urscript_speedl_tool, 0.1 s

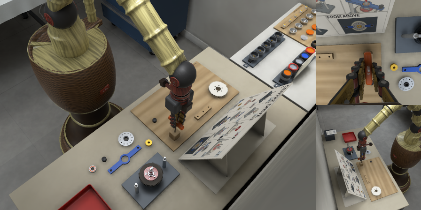R 81 910 542, 0 100 0, -72 0 -69, 14. Base. Camera 1039, 1 83 56, 100 -1 0

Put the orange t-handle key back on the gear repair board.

speedl(in_tool([0.000, 0.000, 0.000, 0.00, 0.00, 0.00]), a=5)
rq_move(190)
set_base([0.000, 0.000, 0.00])
